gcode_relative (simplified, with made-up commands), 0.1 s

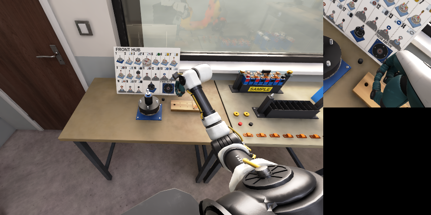R 558 -391 126, 3 21 -98, 97 -24 -3, 0, tips 18 39 107, 19 51 109, 7 43 74, -10 40 66, -21 39 60. Base. Head -27 46. Camera 68 -42 653, 61 -31 -73, -45 -89 0

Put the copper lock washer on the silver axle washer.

G91 G1 X0.2 Y0.4 Z0.1
M100 (thumb) 0.0 -2.1 -0.8
M100 (index) -0.1 -2.0 -1.5
M100 (middle) 0.0 0.0 -1.1
M100 (ring) 0.0 0.0 -1.1
M100 (little) -0.9 -0.3 -1.1
